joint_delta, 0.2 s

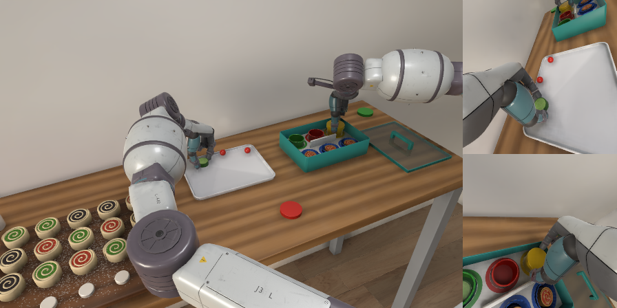R joints 137 41 -94 95 -118 100 -80, 854 -241 71, 0 0 -100, 64 -77 0, 35, tips 21 20 154, 21 97 155, 9 54 91. L joints 125 36 -83 58 112 -69 -46, 953 219 25, 0 0 -100, -42 91 0, 18, tips 21 -32 153, 23 -86 155, 9 -55 85. Torso joints 292. Camera 103 528 676, 73 -36 -58, -47 -88 -5

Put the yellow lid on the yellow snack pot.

R498499500499499499501498t500502500i500498500m500500500 L499500500500500501499485t501496499i501504499m500500500
